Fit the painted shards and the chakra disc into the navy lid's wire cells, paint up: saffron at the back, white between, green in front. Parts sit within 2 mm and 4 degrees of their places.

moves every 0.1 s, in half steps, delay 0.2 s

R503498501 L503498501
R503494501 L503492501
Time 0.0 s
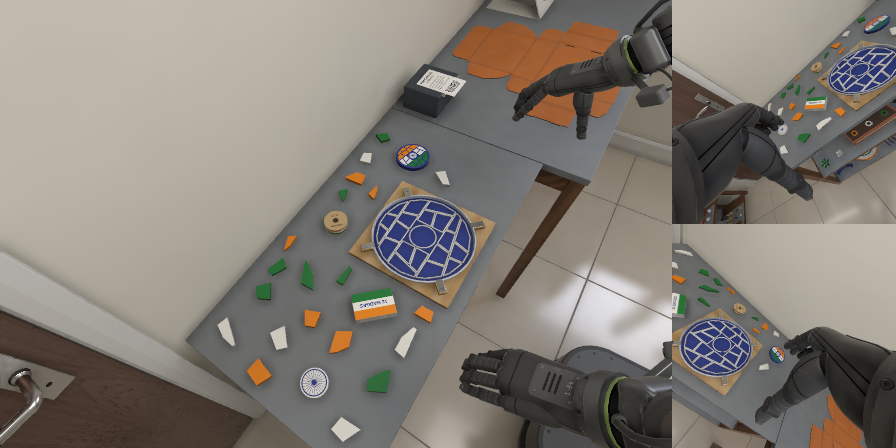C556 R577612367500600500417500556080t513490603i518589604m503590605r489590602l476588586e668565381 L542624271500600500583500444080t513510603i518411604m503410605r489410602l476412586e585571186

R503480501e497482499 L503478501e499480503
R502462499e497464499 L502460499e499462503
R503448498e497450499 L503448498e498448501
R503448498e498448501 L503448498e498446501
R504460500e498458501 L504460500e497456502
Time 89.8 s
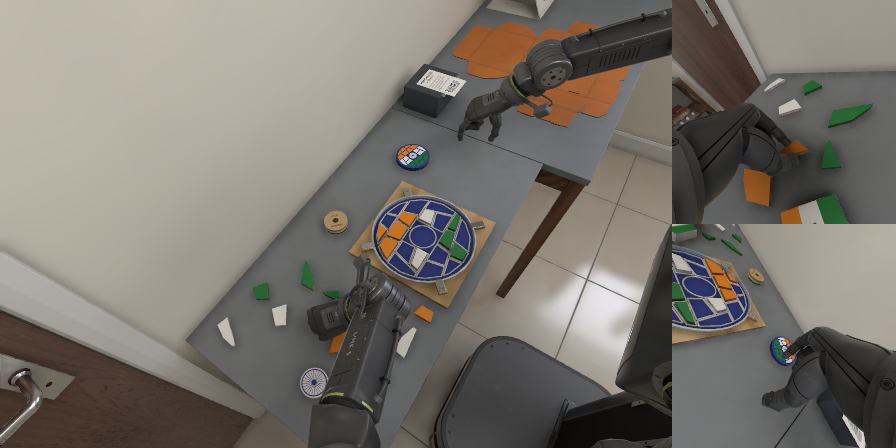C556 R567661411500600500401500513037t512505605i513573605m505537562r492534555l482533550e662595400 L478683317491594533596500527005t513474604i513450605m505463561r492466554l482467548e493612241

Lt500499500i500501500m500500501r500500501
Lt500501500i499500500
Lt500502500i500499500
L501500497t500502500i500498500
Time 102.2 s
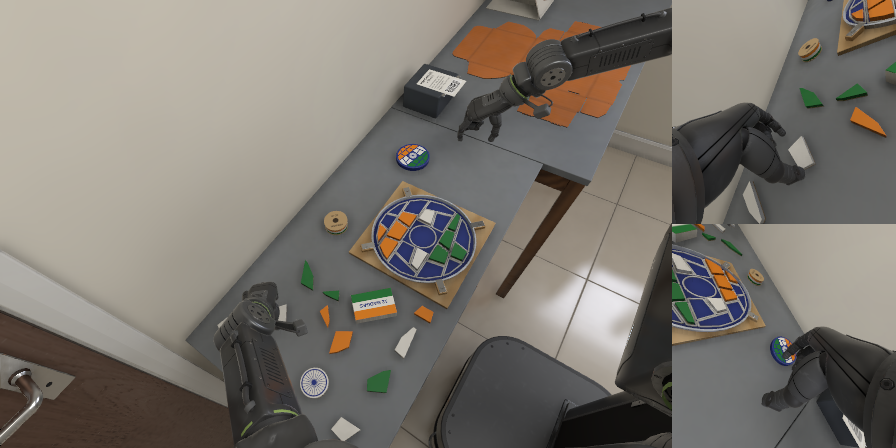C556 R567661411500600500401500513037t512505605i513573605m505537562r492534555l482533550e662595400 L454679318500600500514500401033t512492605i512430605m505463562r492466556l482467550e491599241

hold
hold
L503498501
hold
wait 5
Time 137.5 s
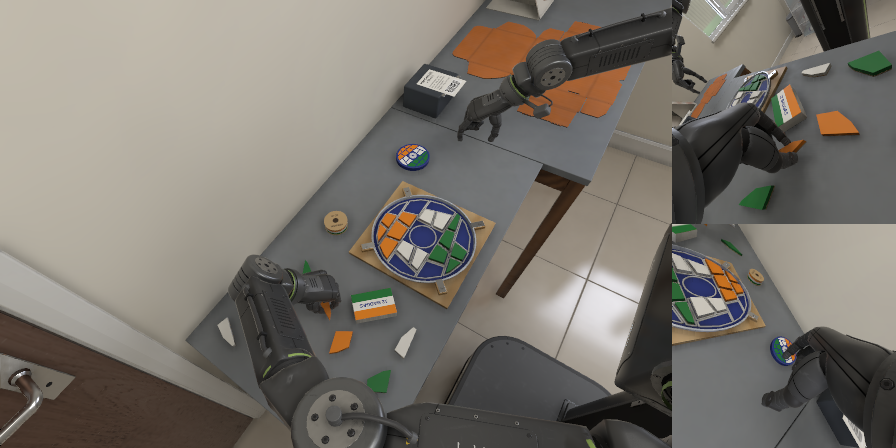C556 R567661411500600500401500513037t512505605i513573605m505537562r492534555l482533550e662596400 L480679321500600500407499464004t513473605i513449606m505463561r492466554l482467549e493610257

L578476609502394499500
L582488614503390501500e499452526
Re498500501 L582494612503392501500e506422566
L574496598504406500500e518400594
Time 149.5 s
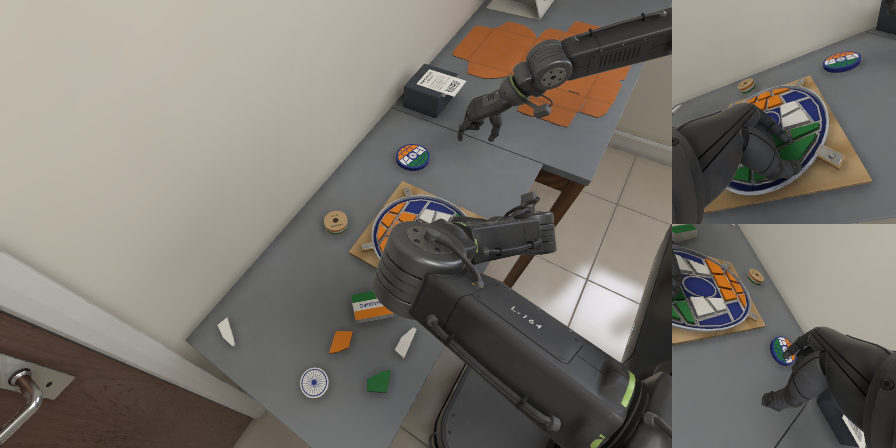C556 R568661411500600500401500513037t512505605i513573605m505537562r492534555l482533550e661595400 L554681359512594532593500464019t512484605i513440606m505463560r492466553l482467549e516605301

hold
L501488497
L498478497t500499500i499501500m500500502r500501501l501500501e495478499
L483464491500496500500t500497499i500504499m500500501l501500500e486464492
L462458483500492500500t500498500i500503500m500500501l500500501e474456480
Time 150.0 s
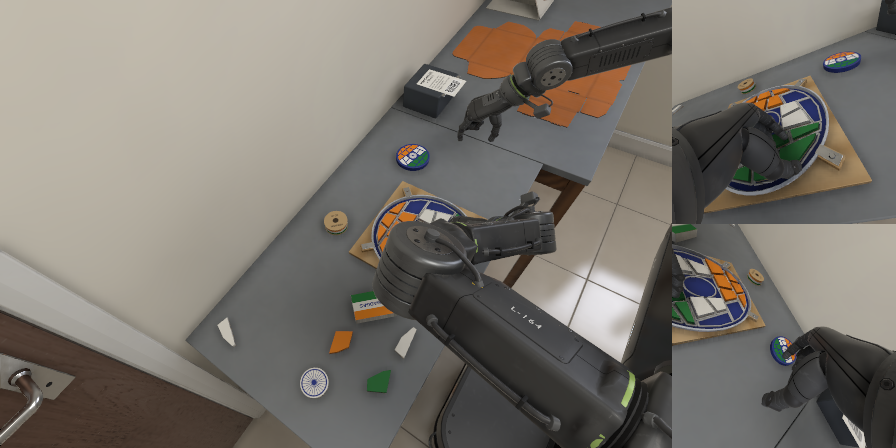C556 R567661411500600500401500513037t512505605i513573605m505537562r492534555l482533550e661595400 L554681359512594532593501464021t512484605i513437606m505463561r492466554l482467549e516604301

L430458472500486500500t500498500i500503500m500500499l500501500e459454462
L402464460500482500500i500502500r500500499l500500499e447462441
L378476451500478500500t500501500i499500500m500500501r500500501l501500500e436464424
L364486446500474500500t500501500i500499500m500500501r500500501l500500501e439476416
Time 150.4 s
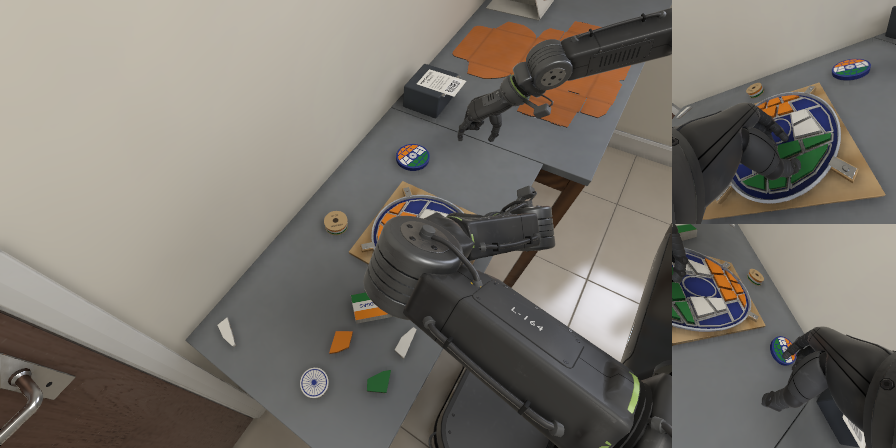C556 R568661411500600500401500513037t512505605i513573605m505537562r492534555l482533550e661596400 L549675358511594533594500467017t513481604i513440606m505464562r492467555l482467550e512598298

L355494444500472500500l500500501e443480411
L354498442500472500500e447482406
L352498441500472500500e454482406
L353498440500470500500e463484410
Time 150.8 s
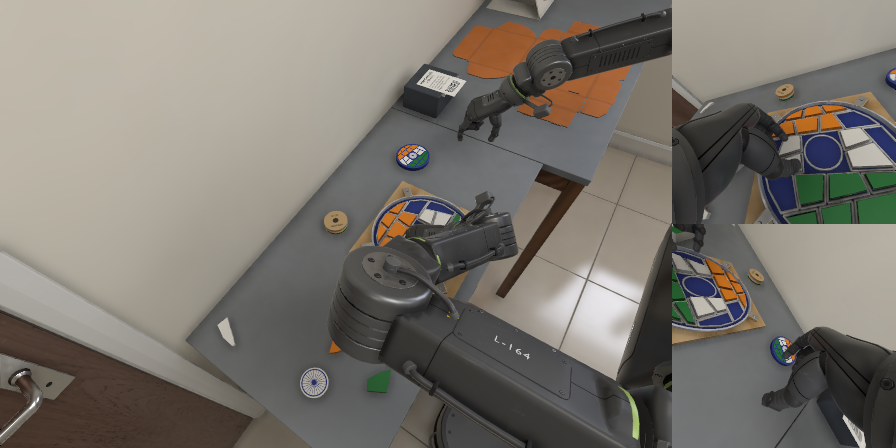C556 R567661411500600500401500513037t512505605i513573605m505537562r492534555l482533550e662595400 L524672348506594534598500482017t513482604i513440606m505464562r492467556l482467550e500592280

Re499498503 L353498440500470500500e469488412
L353498440500470500500e476490419
L353498443501472502500e477508414
L352500441499472503500e482520422
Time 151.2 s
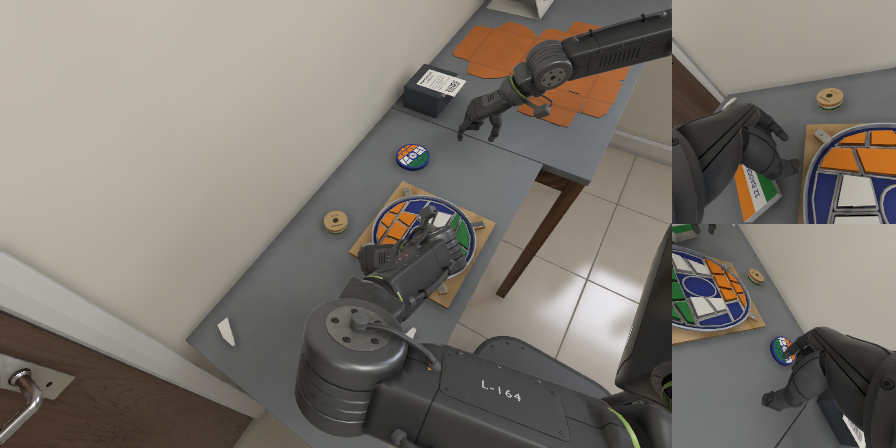C556 R567661411500600500401500513037t512505605i513573605m505537562r492534555l482533550e662596400 L503672340502594535600500497018t513482604i513440606m505464562r492467556l482467550e495591269

L352500441499472503500e486526425
L352498441500470500500e490530436
L353498440500470500500e494526446
L353498440500470500500e498518464
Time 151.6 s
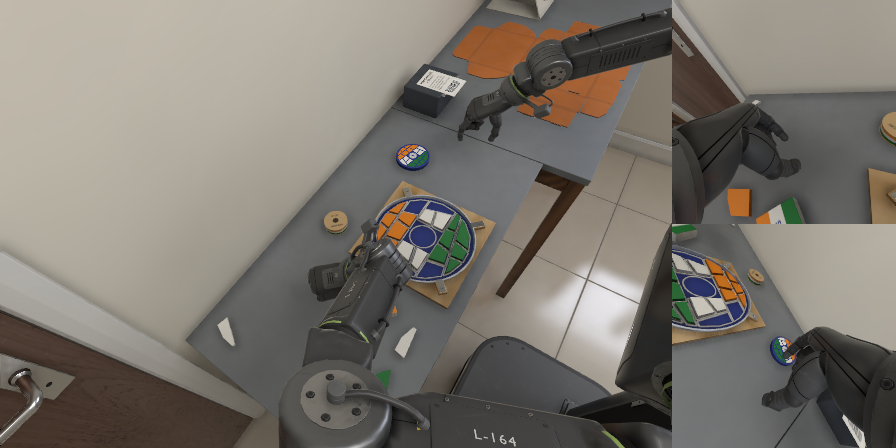C556 R567661411500600500401500513037t512505605i513573605m505537562r492534555l482533550e662595400 L475672329495594534599500515018t513482604i513440606m505464562r492467556l482467550e491593252

L354502442501472502500e498510480
L355506444501472502500
L362512447499474503500
L377518452499476503500
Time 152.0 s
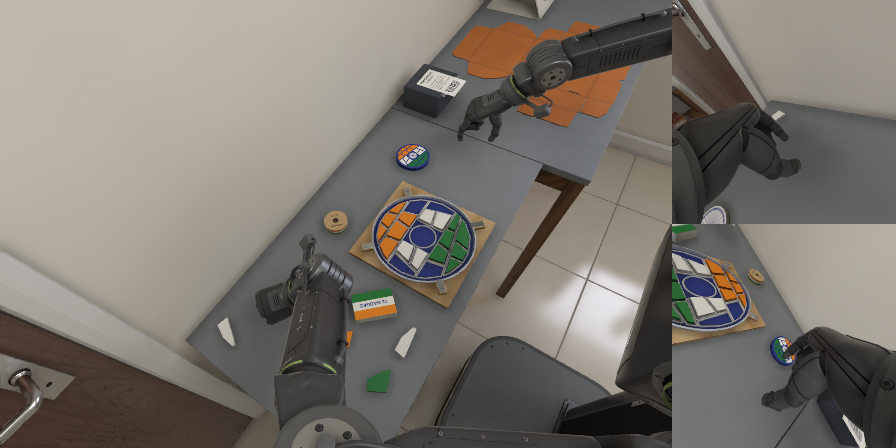C556 R567661411500600500401500513037t512505605i513573605m505537562r492534555l482533550e662595400 L453672321491594533596499529018t513482604i513440606m505464562r492467556l482467550e491595247

L403524462499480503500
L430526472501484502500
L460524484
L483520494
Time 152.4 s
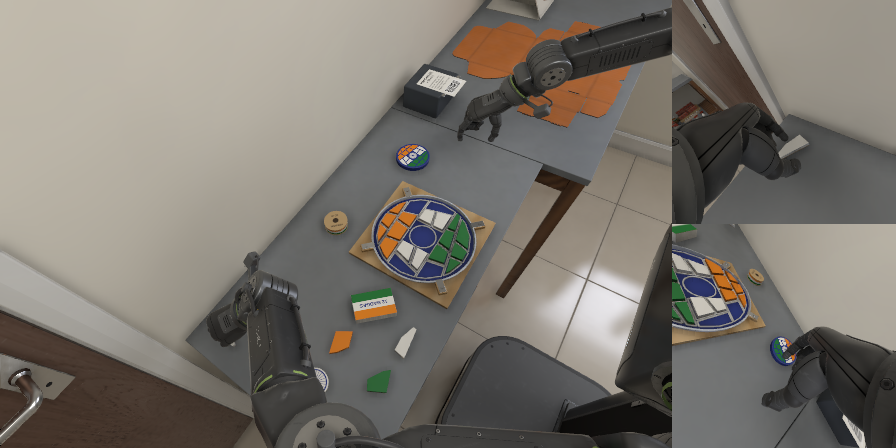C556 R567661411500600500401500513037t512505605i513573605m505537562r492534555l482533550e662595400 L430676312486594531590499543018t513482604i513440606m505464562r492467556l482467550e491601250

hold
hold
hold
hold
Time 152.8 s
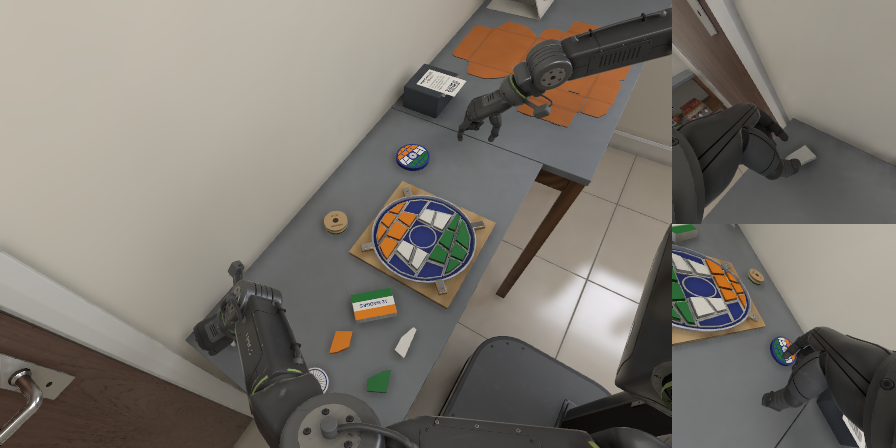C556 R567661411500600500401500513037t512505605i513573605m505537562r492534555l482533550e662595400 L426679311485594531589500546018t513482604i513440606m505464562r492467556l482467550e491603251

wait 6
L502500499
hold
hold
L503522498e502510515
L503542498
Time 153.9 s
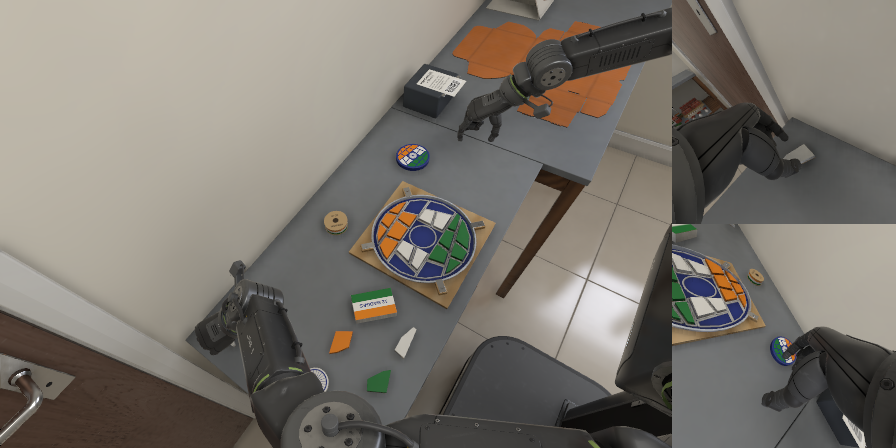C556 R567661411500600500401500513037t512505605i513573605m505537562r492534555l482533550e662595400 L426679311484594531589500546018t513482604i513440606m505464562r492467556l482467550e492604252

L503546498
L502532499
L501516497
hold
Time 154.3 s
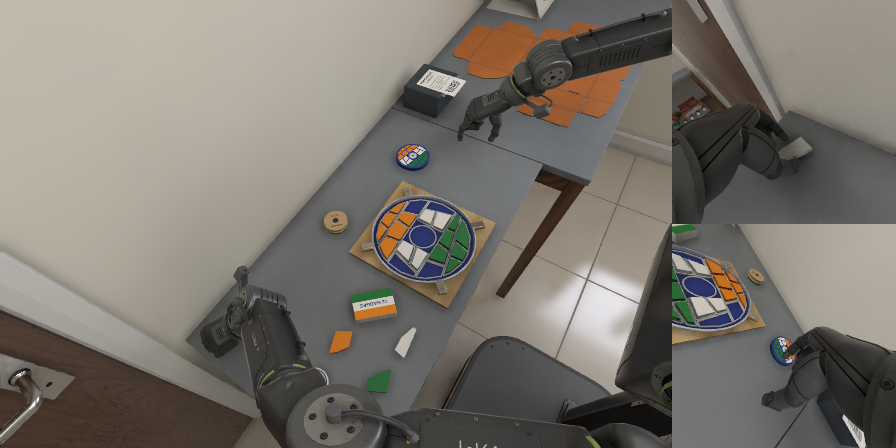C556 R567661411500600500401500513037t512505605i513573605m505537562r492534555l482533550e662595400 L426686311485594531589500546018t513482604i513440606m505464562r492467556l482467550e492607254

hold
Lt500497500i500503500
L502500499t500495500i500505500
Li500506500
Lt500496500i500506500
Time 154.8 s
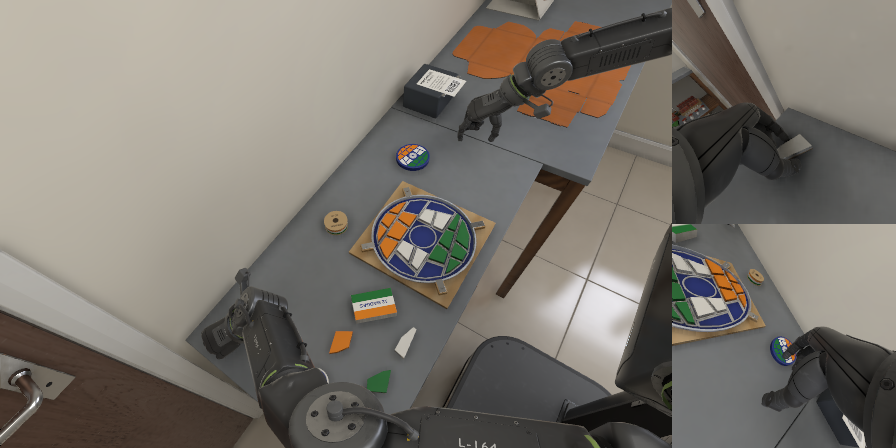C556 R567661411500600500401500513037t512505605i513573605m505537562r492534555l482533550e662595400 L426686311484594531589500546016t513481604i513441606m505464562r492467556l482467550e492608255

Lt500496500i500506500
Li500506500
Lt500499500i500504499
Lt500498499i500504498m500500499r500500499l500500499
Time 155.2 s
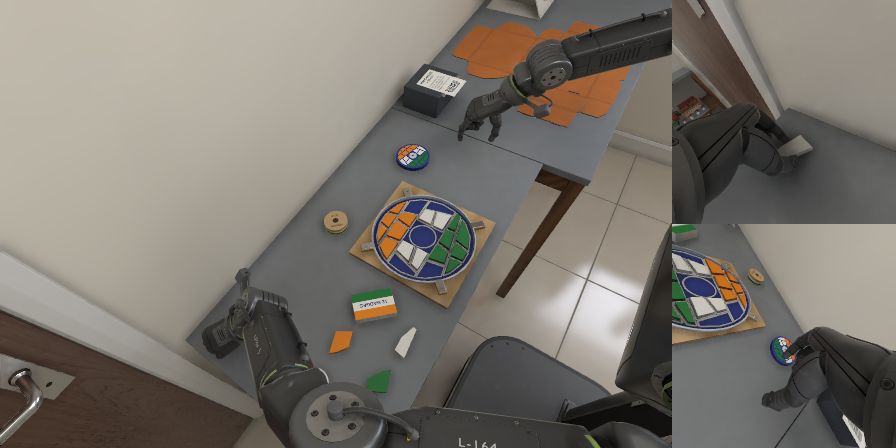C556 R567661411500600500401500513037t512505605i513573605m505537562r492534555l482533550e662595400 L426686311484594531589500546009t513477605i513446606m505464562r492467556l482467550e492607255

L502500499m500500498r500500498
L502490499t500498499l500500498
L503476498r500499498
L517452501500502500500
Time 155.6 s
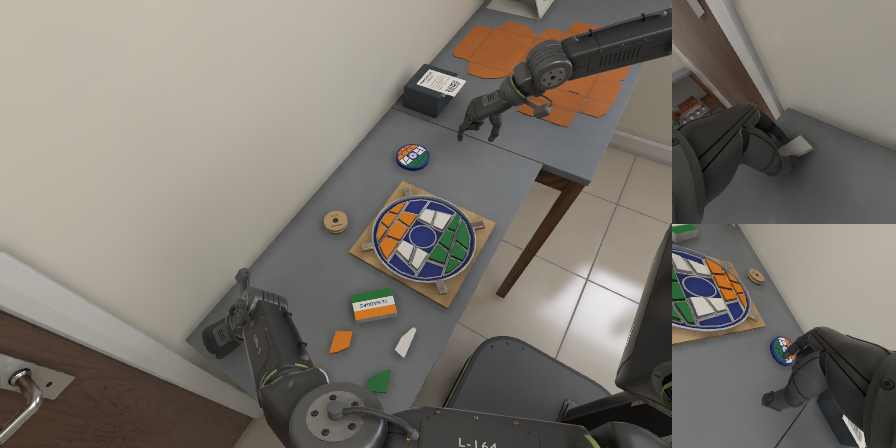C556 R567661411500600500401500513037t512505605i513573605m505537562r492534555l482533550e662595400 L426686311484594531589500546009t513477604i513447605m505464561r492467554l482467549e492607255

L538434505500504500500
L567430511500508500500e491446466
L592440518500512500500e494450466
L616460524500514500500e496458474
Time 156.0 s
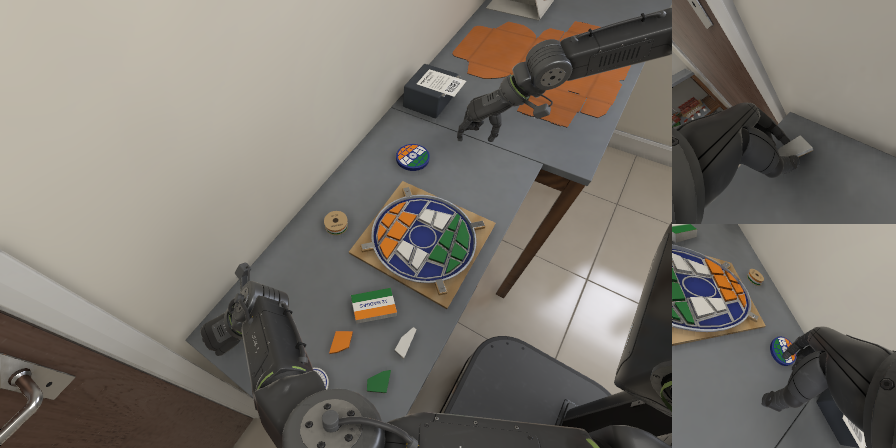C556 R567661411500600500401500513037t512505605i513573605m505537562r492534555l482533550e662595400 L428680312485594531589500545009t513478604i513447605m505464560r492466553l482467548e491604252

L632478527499516498500
L640494529499516498500
L641508530499516498500
L633522528500514500500e501510525
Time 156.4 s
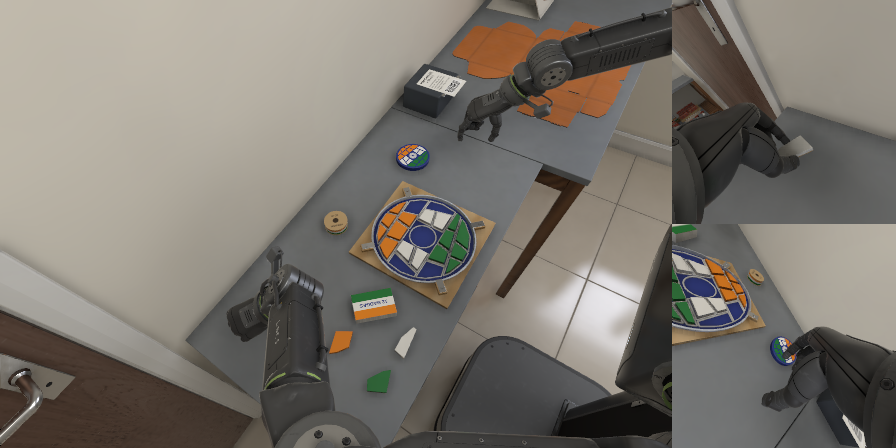C556 R567661411500600500401500513037t512505605i513573605m505537562r492534555l482533550e662595400 L446672316486594532592501539009t513478604i513447605m505464560r492466553l482467548e491596246

L622534526500514500500e501514534
L597544519499512498500
L572548516
L542540508501506497500
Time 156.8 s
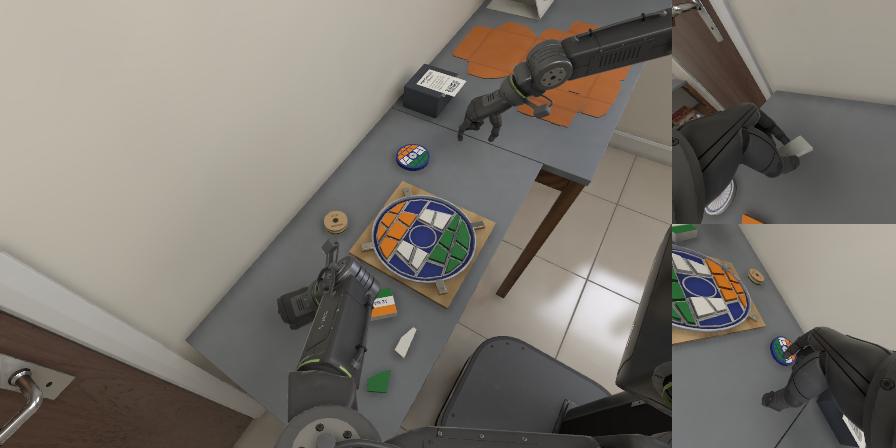C556 R567661411500600500401500513037t512505605i513573605m505537562r492534555l482533550e661595400 L468675321488594533595501531009t513478604i513447605m505464560r492466553l482467548e491597248

L520528502
hold
L502506496
hold
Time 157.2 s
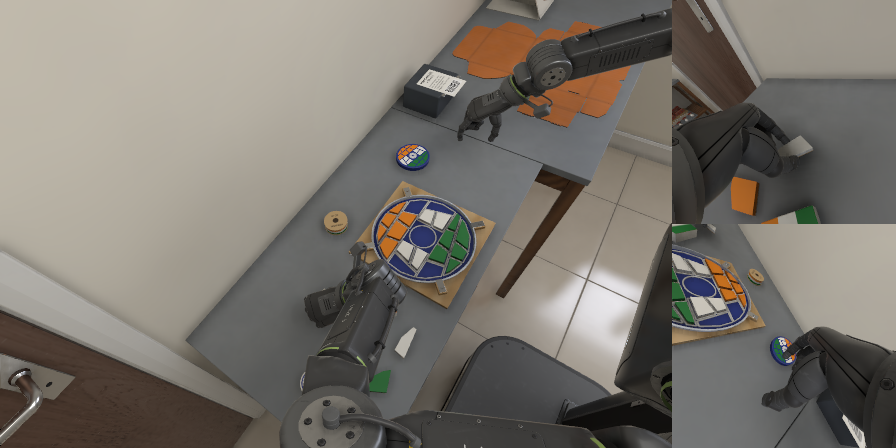C556 R567661411500600500401500513037t512505605i513573605m505537562r492534555l482533550e662596400 L477682323491594533596500527009t513478604i513447605m505464560r492466553l482467548e491601252

L501500497
hold
hold
hold
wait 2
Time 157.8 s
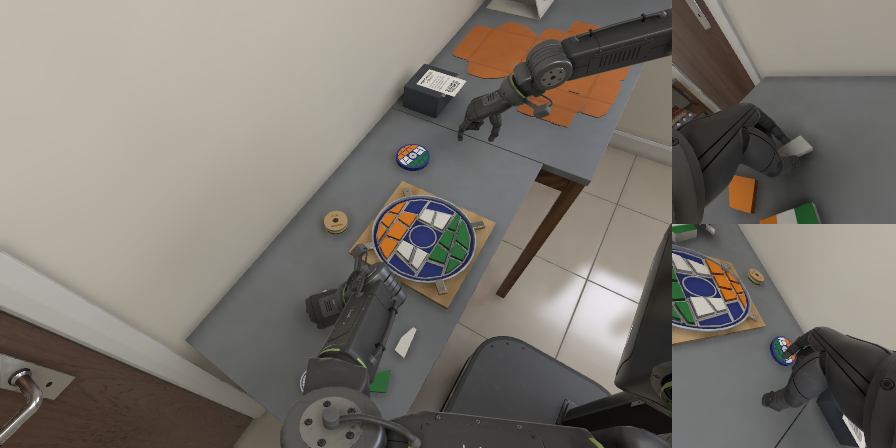C556 R567661411500600500401500513037t512505605i513573605m505537562r492534555l482533550e662596400 L477683323491594533596500527009t513478604i513447605m505464560r492466553l482467548e491601252

hold
L499506498500498500500t500496500m500500499
L496514498
L496520498t500496499r500500499l501499499
L497518499t500497499i500502500l500500499
L499512498t500499500i500501500r499500500l500501500
Lt500501500i500500499r500500501l500501501
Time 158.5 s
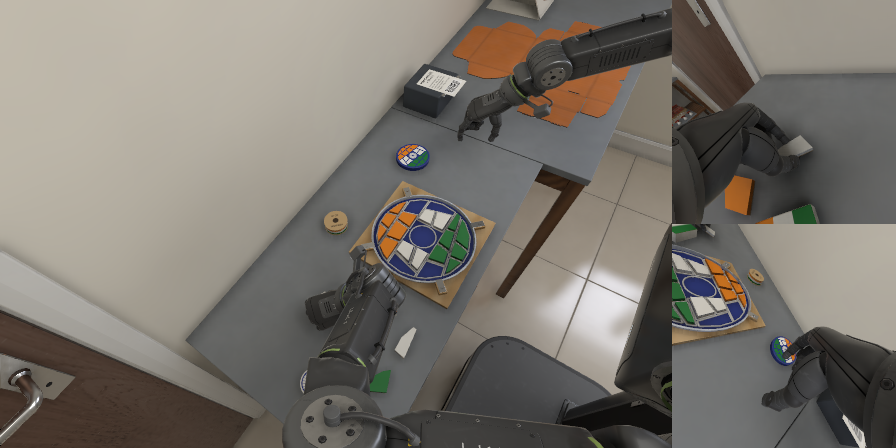C556 R567661411500600500401500513037t512505605i513573605m505537562r492534555l482533550e662596400 L476685323491594533596500528009t513477604i513447605m505464560r492466553l482467548e492603253

Lt500502500i500499499l500500501
Lt500503500i500498500
Lt500503500i500497500
L501498497t500503500
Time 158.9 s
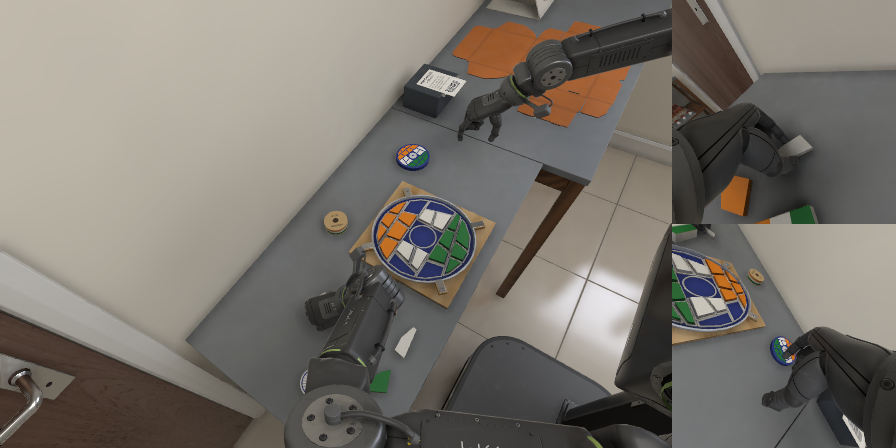C556 R567661411500600500401500513037t512505605i513573605m505537562r492534555l482533550e662596400 L476686323491594533596500528011t513478604i513446605m505464560r492466553l482467548e492604253

L501488497t500503500
L502474496t500505500i500497500m500500501
L507452489495510499500t500508500i500491500m500500502r500500501l500500501e496462486
L512434477487522498500i500491500
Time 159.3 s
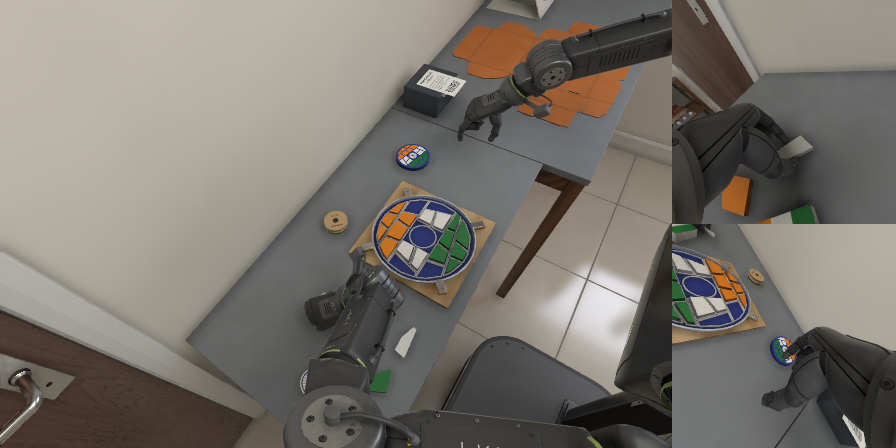C556 R567661411500600500401500513037t512505605i513573605m505537562r492534555l482533550e662596400 L476685323491594533596500528016t513482604i513443605m505464560r492466553l482467548e492603253

L521434457476542498500t500504500r500500501
L531446442466558497500i500497500m500500501r500500501
L538474434460568498500l501500501
L539500433459570501500e502476441
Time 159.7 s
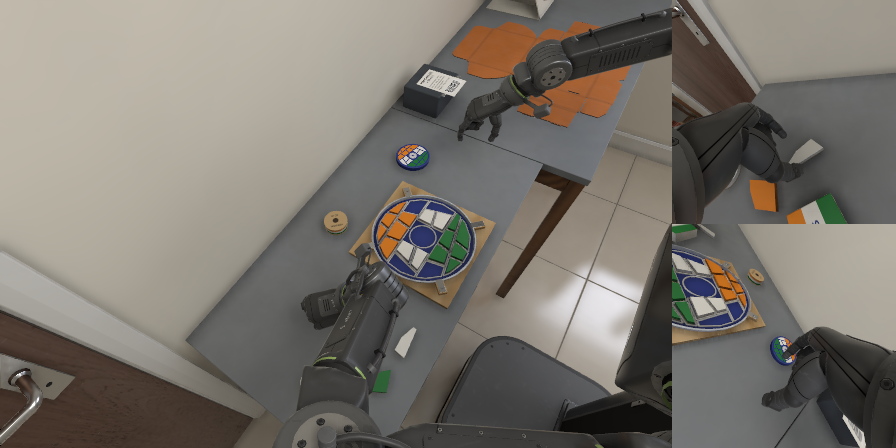C556 R568661411500600500401500513037t512505605i513573605m505537562r492534555l482533550e662595400 L480675317497597523600501509027t513488604i513434605m505464562r492466554l482467549e491594245

L535520442465560504500e502500457
L527526456474544504500r500501501e501516462
L516524472485526502500e501522478
L508518486e501526486
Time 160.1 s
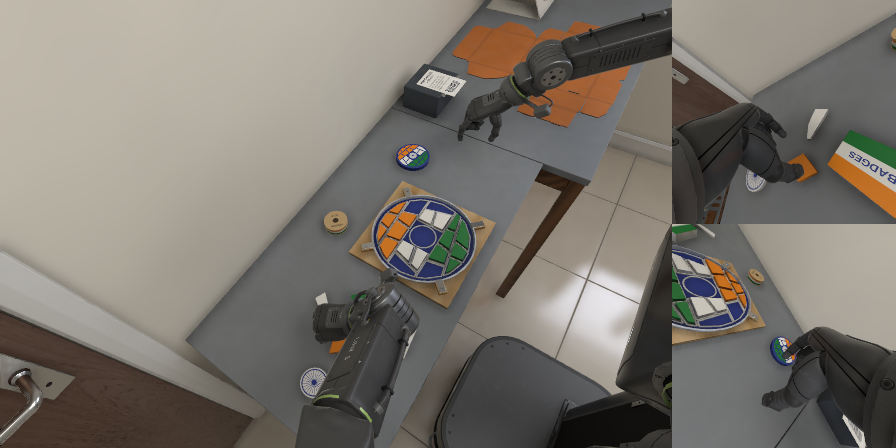C556 R567661411500600500401500513037t512505605i513573605m505537562r492534555l482533550e661595400 L485676308500600505597501476027t513489604i513433605m505464562r492466555l482467550e491591238

hold
hold
hold
hold
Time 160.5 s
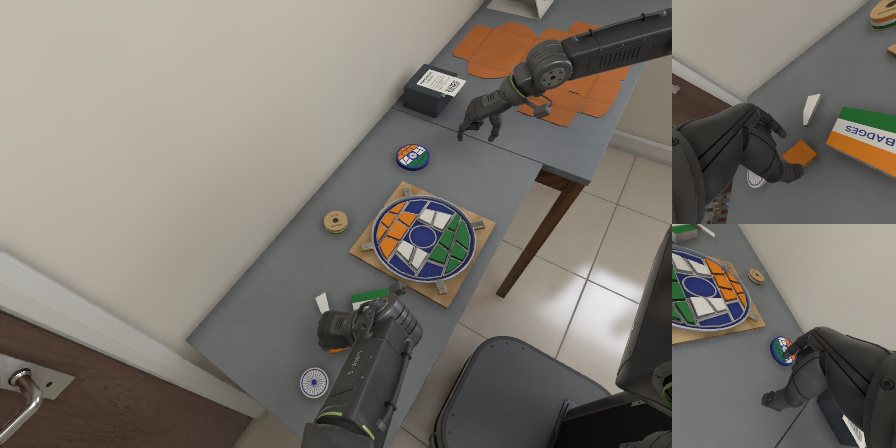C556 R567661411500600500401500513037t512505605i513573605m505537562r492534555l482533550e661595400 L486679305500600500595500468027t513489604i513433605m505464562r492467556l482467550e491595235

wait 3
L501524497
L500544496
L500548496
L499534498t500497500i500502500
L501518497t500495500i500504500
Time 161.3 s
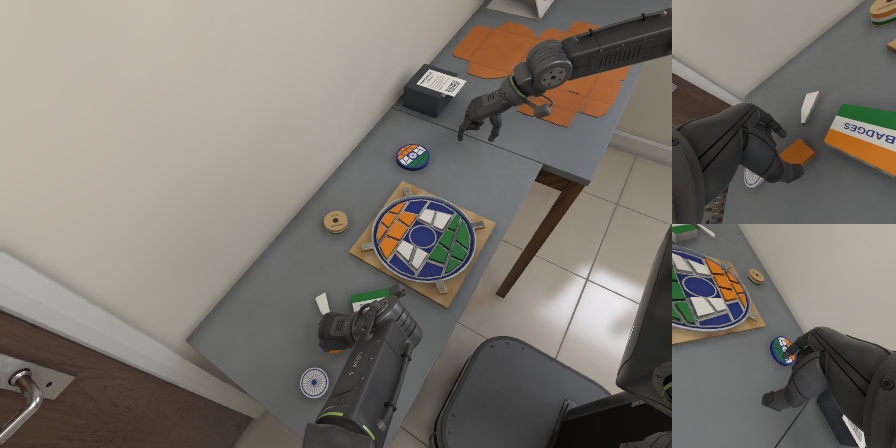C556 R567661411500600500401500513037t512505605i513573605m505537562r492534555l482533550e661595400 L486683305500600500595500468027t513489604i513433605m505464562r492467556l482467550e491598236

L501506497501500502500t500495500i500504500
Lt500496500i500504500
Lt500496500i500504500
Lt500496500i500504500
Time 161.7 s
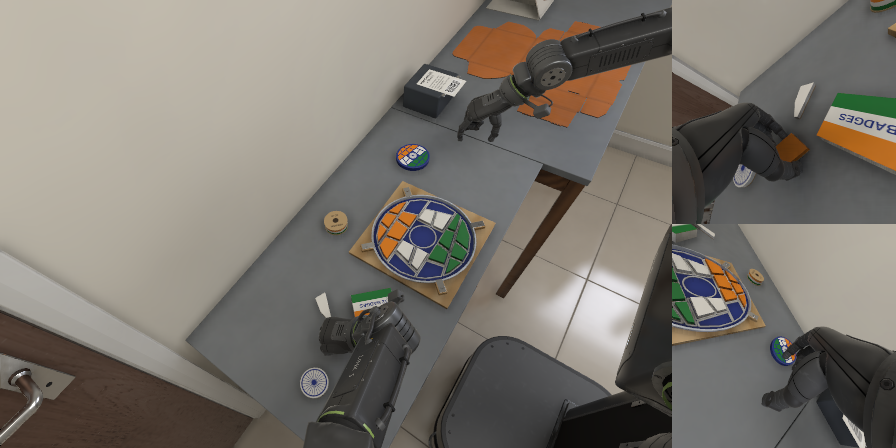C556 R567661411500600500401500513037t512505605i513573605m505537562r492534555l482533550e661595400 L486686305500600500595500468021t513484604i513437605m505464562r492467556l482467550e491600237

Lt500501500i500499500
Lt500497500i500502500m500500499r500500499l500500499
L500498500m500500498r500500498l500500498
L502490499i500503500
L501476502500498500500t500496499i500504499m500500498r500500498
L504454514500490500500r500499498l500499499
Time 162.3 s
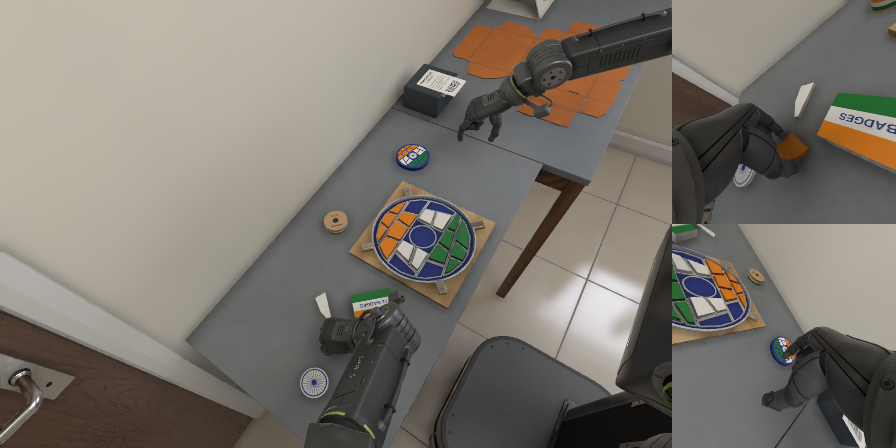C556 R567661411500600500401500513037t512505605i513573605m505537562r492534555l482533550e661595400 L486686305500600500595500468019t513482605i513439605m505464561r492467555l482467549e491600237

L507436531500478500500
Re498498501 L511432558500458500500e497470578
L517440583500442500500e504458632
L520464604500426500500e522442687
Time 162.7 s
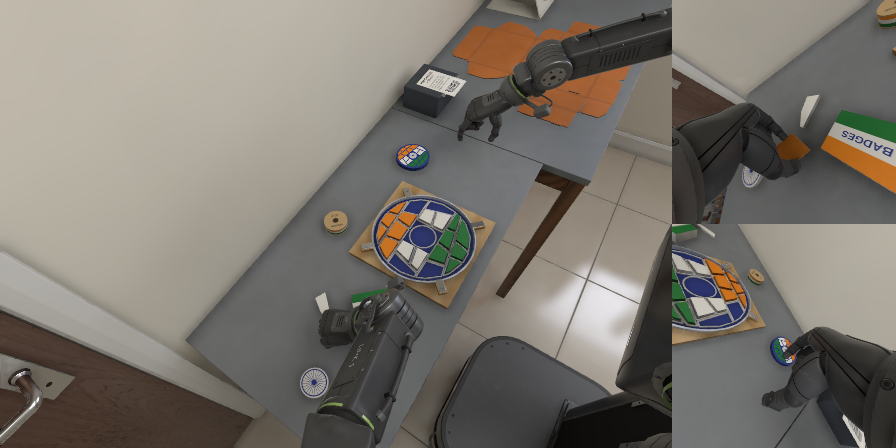C556 R567661411500600500401500513037t512505605i513573605m505537562r492534555l482533550e661595400 L487679308500600500597500475018t513482604i512439605m505464559r492466552l482466548e491597238

L524488616500418500500e547448714
L524510616498418501500e567466704
L524524607499424503500e577498678
L520538586501440502500e569526633
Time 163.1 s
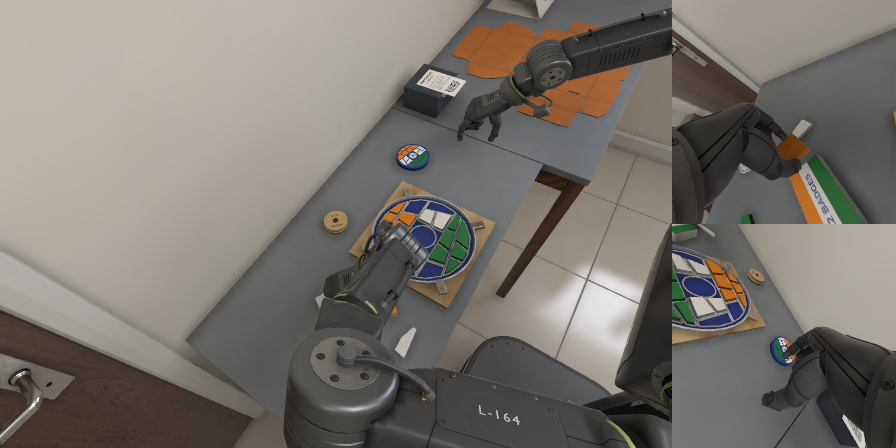C556 R567661411500600500401500513037t512505605i513573605m505537562r492534555l482533550e661595400 L489674325500600500599500517018t513482604i512439605m505464559r492466552l482466548e493589263

L515544561503456501500e557538596
L508538533503476501500e538530557
L504526514e523516531
hold
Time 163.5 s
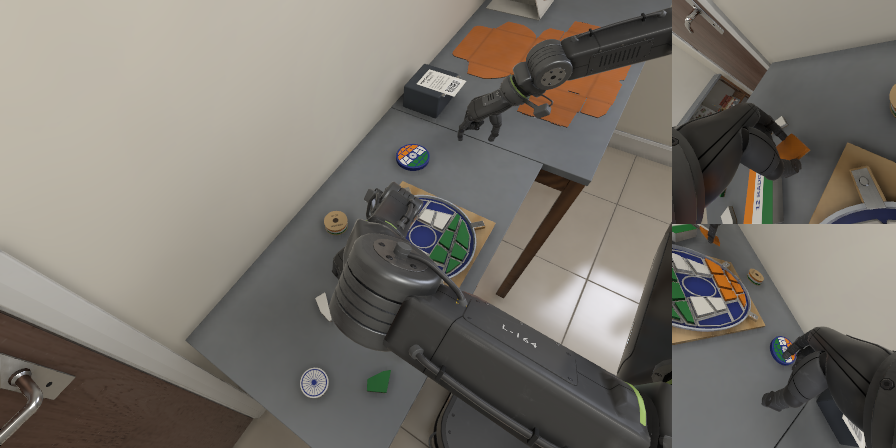C556 R568661412500600500401500513037t512505605i513573605m505537562r492534555l482533550e661595400 L492680339500600500587500549018t513482604i512439605m505464559r492466552l482466548e505591289

L502504499500500500500
L501500497500500500500
hold
hold
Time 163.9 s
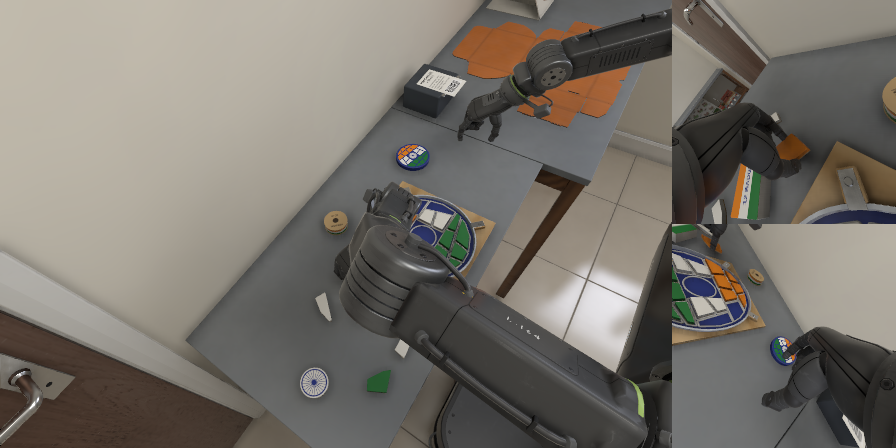C556 R567661411500600500401500513037t512505605i513573605m505537562r492534555l482533550e662596400 L493683340500600500586500551018t513482604i512439605m505464559r492466552l482466548e508593292

hold
hold
hold
L500498496
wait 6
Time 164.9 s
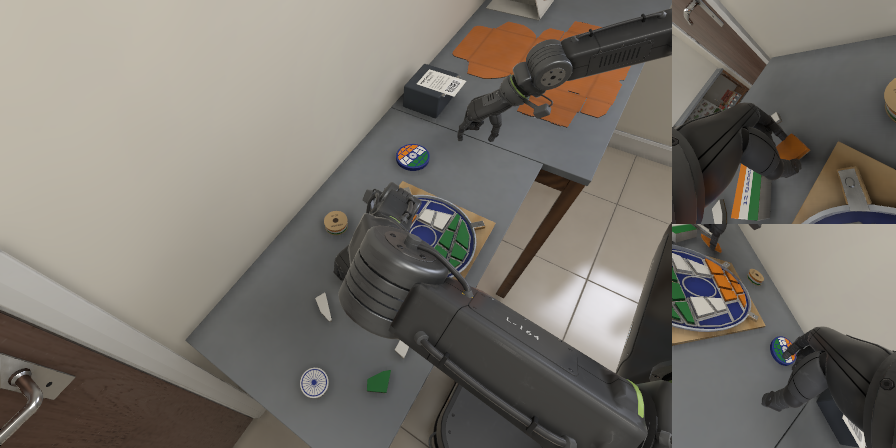C556 R567661411500600500401500513037t512505605i513573605m505537562r492534555l482533550e662596400 L493683340500600500586500551018t513482604i512439605m505464559r492466552l482466548e507593292

L499508498
L500516500
L500520500
L500518500t500497500i501503500
L501510497t500499500i500501500
Lt500501500i500499500
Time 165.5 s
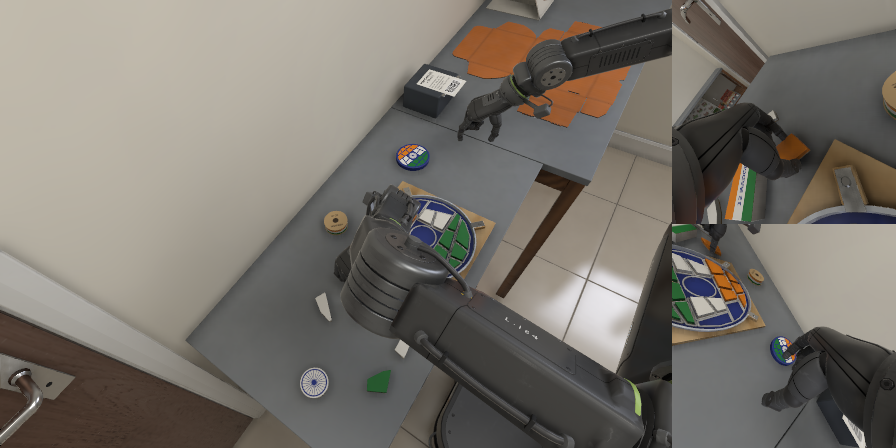C556 R567661411500600500401500513037t512505605i513573605m505537562r492534555l482533550e662596400 L492685340500600500586500551018t513482604i512439605m505464559r492466552l482466548e508595293

Lt500501500i500499500
Lt500502500i500498500
Lt500502500i500498500
Lt500502500
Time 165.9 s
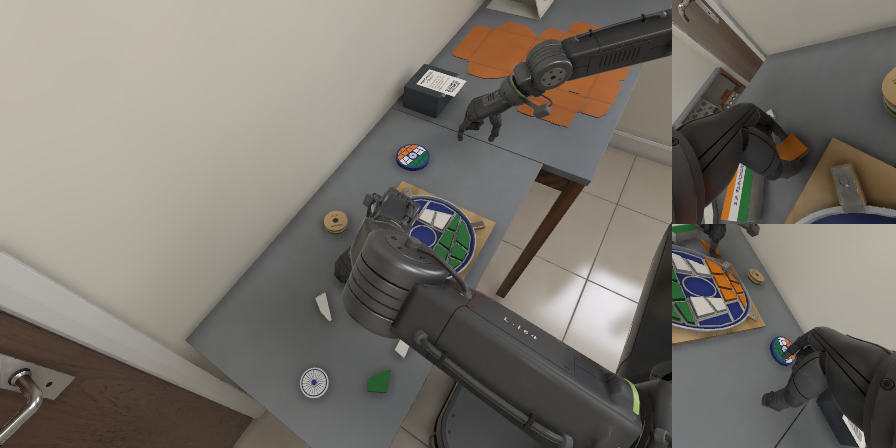C556 R567661411500600500401500513037t512505605i513573605m505537562r492534555l482533550e662596400 L493686340500600500586500551020t513484605i513438605m505464559r492466552l482466548e508596293

Lm500500502r500500502l500500501
Lt500501500i500499500
L501490497m500500502l500501502
L501478497500504500500t500503500i500497500r500500501l500500501
L501466497500516500500m500500501l500500501
L499460498500534500500l500500501
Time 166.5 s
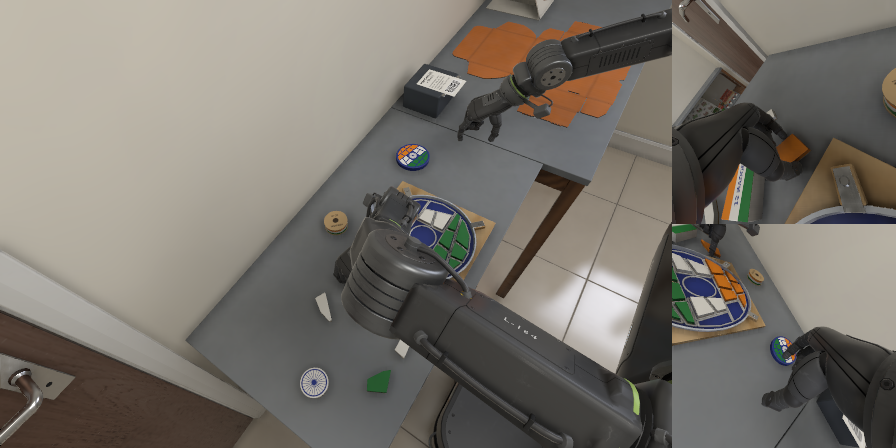C556 R567661411500600500401500513037t512505605i513573605m505537562r492534555l482533550e662596400 L493686340500600500586500551023t512486605i512436605m505464561r492466554l482467549e508596293

L499464498500562500500r500500501e483448471
L501470497500586500500e467464448
L500480496500608500500e453484424
L502488496501622497500e441510396
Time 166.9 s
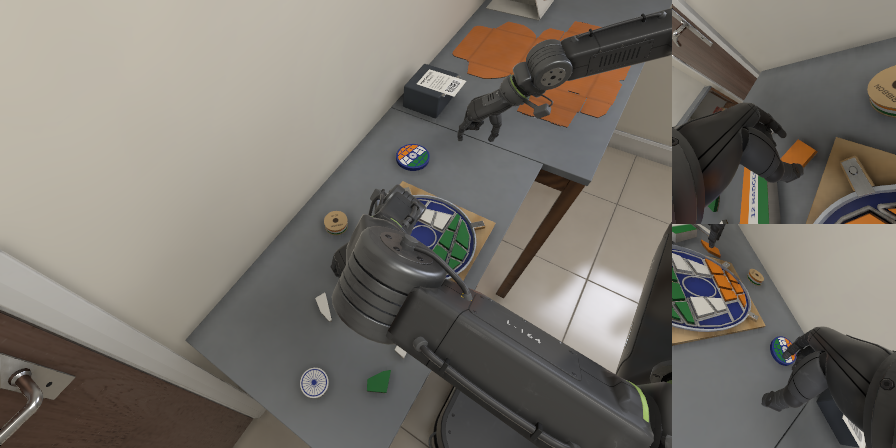C556 R567661411500600500401500513037t512505605i513573605m505537562r492534555l482533550e662596400 L492680340499600500595501530027t512488605i512433605m505464562r492466555l482467550e506590290

L501494497501628497500e438534376
L501496497502632499500e445548368
L501498497503632501500e459536380
L500498496503632501500e473520400
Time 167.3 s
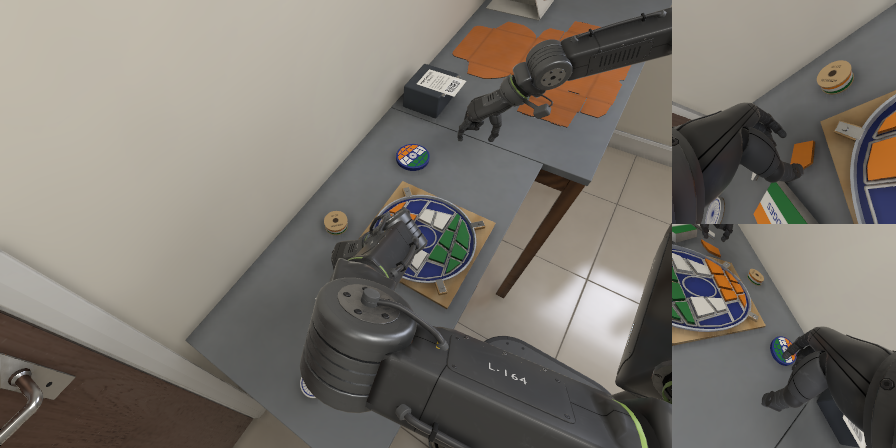C556 R567661411500600500401500513037t512505605i513573605m505537562r492534555l482533550e661595400 L493678340501600499589499454027t512488605i512433605m505464562r492466556l482467550e495591270

L500500496502632499500e485504428
L501500495501628497500e495480468
L499498498503608498500e503464501
L495492503506584499500e502480508
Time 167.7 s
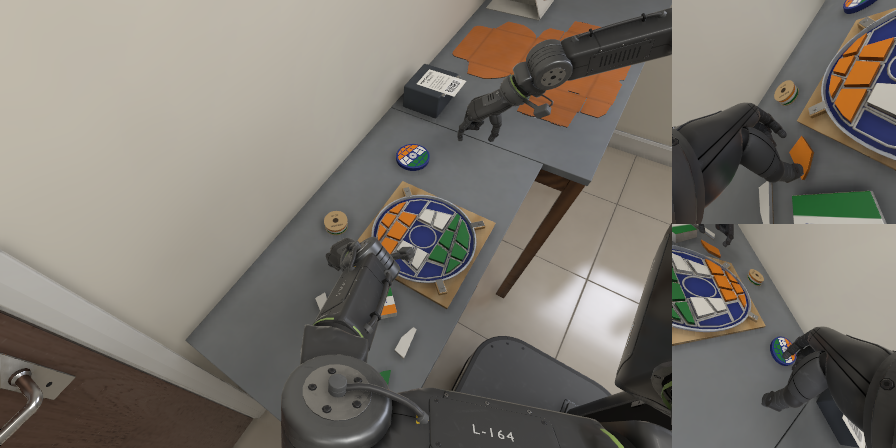C556 R567661411500600500401500513037t512505605i513573605m505537562r492534555l482533550e662596400 L493679340500600497533497406027t512488605i512433605m505464562r492466556l482467550e492592256

L494494506507566500500e497528490
Re498496501 L497496502504560500500e492574467
L499498498502570499500
L499498494500594500500
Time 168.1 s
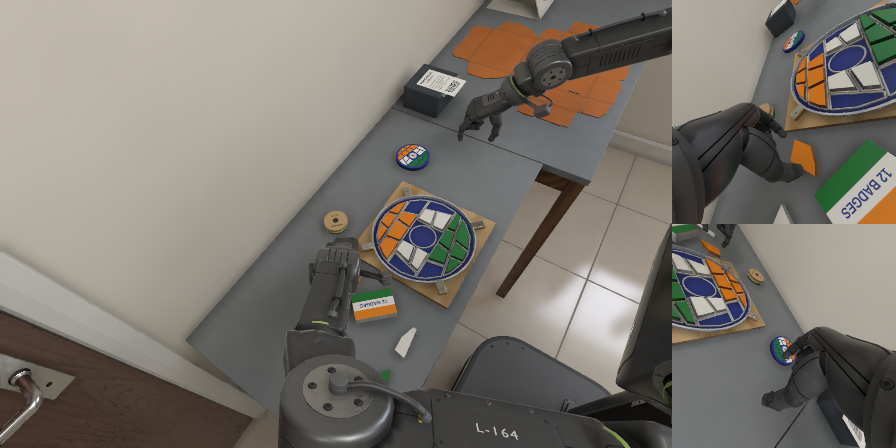C556 R568661412500600500401500513037t512505605i513573605m505537562r492534555l482533550e661595400 L493678341500600499493499400027t512488605i512433605m505464562r492466556l482467550e492590257

L500500496502612499500
L503500498503616498500
L504498500503604498500
L504498500502582499500e520518569
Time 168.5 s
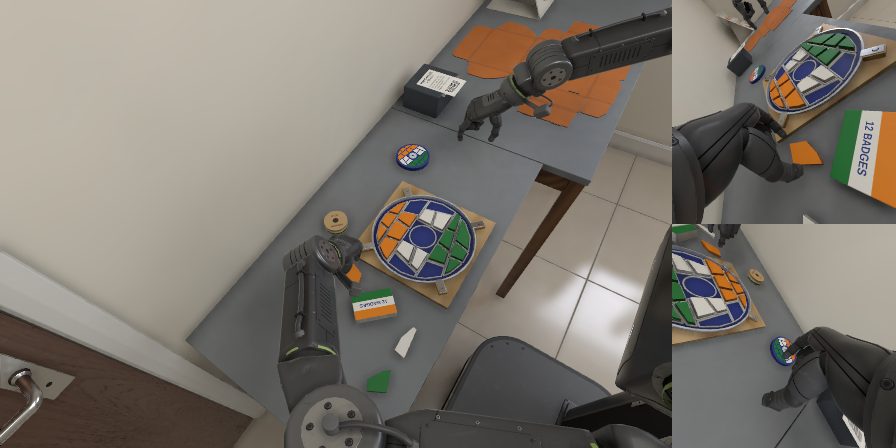C556 R567661411500600500401500513037t512505605i513573605m505537562r492534555l482533550e661595400 L492678340499600499444499417027t512488605i512433605m505464562r492466556l482467550e492606254

L503500498500556500500
L501504497500530500500
L501506497
L498506497
